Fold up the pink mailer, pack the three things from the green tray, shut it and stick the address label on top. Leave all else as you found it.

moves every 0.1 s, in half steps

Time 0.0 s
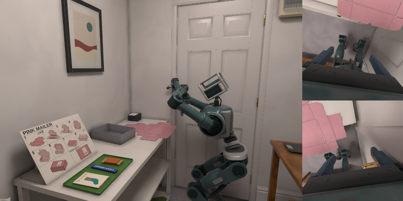C510 R562590746499600500534500594110e575569679 L568599642500600500535500594110e540560574

hold
R500496500 L500496500
R500486500e500486500 L500486500e500486500
R500470500e500470500 L500470500e500470500
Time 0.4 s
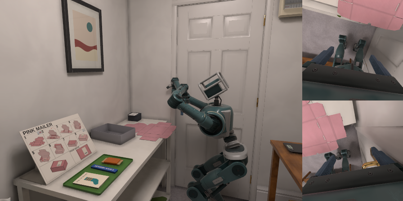C510 R561588746499600500534500594110e575567680 L568597642500600500535500594110e540559574

R500458500e500460500 L500458500e500460500
R500450500e502454502 L500450500e502456500
R500452500e502454502 L500452500e502456500
R500458500e500460500 L500458500e500458500
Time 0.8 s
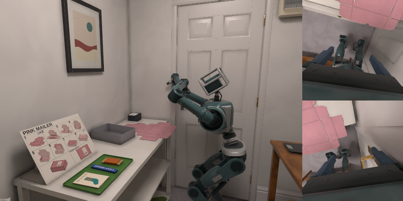C510 R562577746499600500534500594110e575558680 L568586642500600500535500594110e541549574

R500458500e500460500 L500458500e500458500
R500460500e500460500 L500460500e500460500
R500462500e500460500 L500462500e500460500
R500462500e500460500 L500462500e500460500
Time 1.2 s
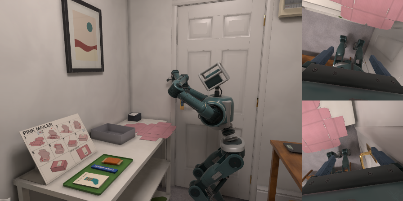C510 R561568746499600500534500594110e575549680 L568577642500600500535500594110e541540574

R500460500e500460500 L500460500e500460500
R500462500e500460500 L500462500e500462500
R500462500e500462500 L500462500e500462500
R500470500e498466498 L500470500e498464500
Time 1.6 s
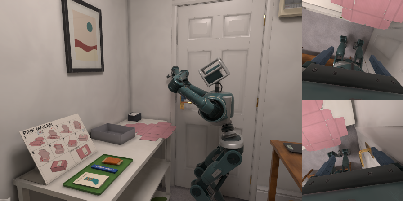C510 R561560746499600500534500594110e575540680 L568569642500600500535500594110e541532574

R500482500e497474496 L500482500e496474500
hold
hold
hold
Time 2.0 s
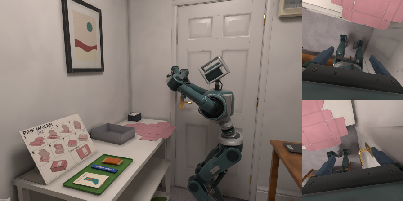C510 R561559746499600500534500594110e574537679 L568568642500600500534500594110e540529574

hold
hold
B501501499
B503506495
B507512489
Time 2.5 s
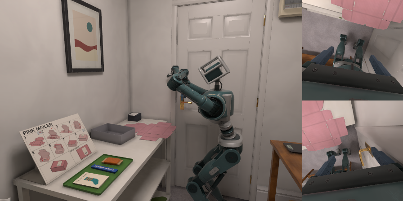C510 R562559746499600500535500594110e574537679 L567567641499600500536500593110e539528573

B510519483
B514524478
B516528474
B518531472
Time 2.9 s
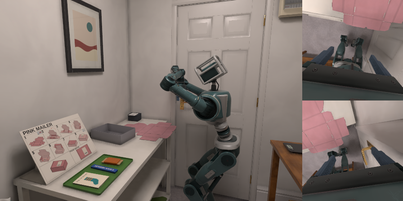C510 R560558743499600500542500591110e569537676 L558567638500600500542500591110e527528573

B519533470
B519533470
B518531471
B516528474
